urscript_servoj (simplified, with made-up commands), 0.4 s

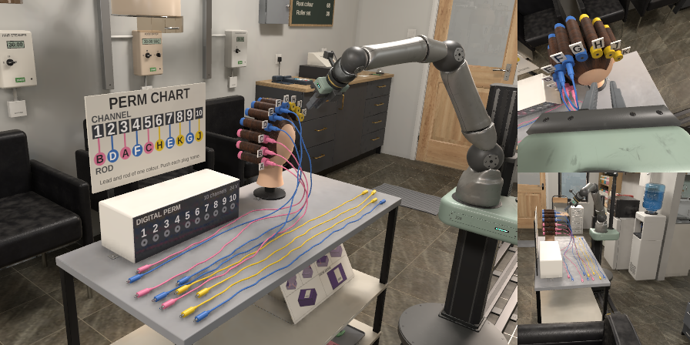R joints 55 24 30 76 -57 77 -92, 445 -456 1152, -18 -68 -71, -97 26 0, 22. Torso joints 438. Base. Camera 1755 364 1429, -74 -59 -32, -63 77 4
servoj([0.9566, 0.4232, 0.5226, 1.3345, -0.9986, 1.3471, -1.6039])
rq_move(203)
set_torso([0.438])
set_base([0.000, 0.000, 0.0000])

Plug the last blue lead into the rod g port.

servoj([0.8755, 0.4314, 0.4542, 1.4973, -0.9607, 1.4764, -1.2210])
set_base([0.000, 0.000, -0.0005])
